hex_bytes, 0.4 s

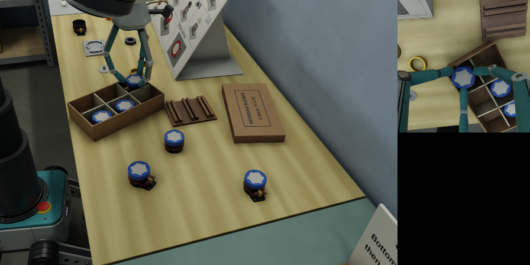R -122 565 842, 1 100 0, -31 0 -95, 40, tips 0 -27 199, 22 13 199, -23 13 199. Base. Camera 624, 4 66 75, 100 -6 0

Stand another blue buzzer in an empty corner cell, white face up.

8057F67F5800800800BEF8007CB80783582A8097C9820808800800800
